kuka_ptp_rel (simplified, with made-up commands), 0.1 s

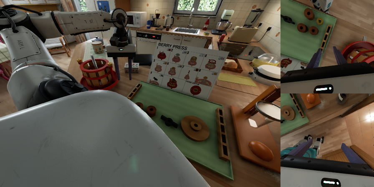R joints -12 130 47 106 137 -102 43, 330 -280 347, 0 0 -100, 0 -100 0, 128. L joints 43 111 -37 111 -68 94 -113, 279 496 162, -6 -8 -100, -86 51 1, 52. Torso joints 398. Base. Head 58 44. Camera 114 69 471, 38 61 -69, 85 -53 0

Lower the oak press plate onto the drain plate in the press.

R: PTP_REL {A1 0.02, A2 -0.05, A3 -0.01, A4 0.02, A5 -0.02, A6 -0.01, A7 -0.01}
L: PTP_REL {A1 -1.24, A2 -1.94, A3 0.83, A4 2.37, A5 -0.51, A6 -1.63, A7 7.12}
L: GRIP(59.2)
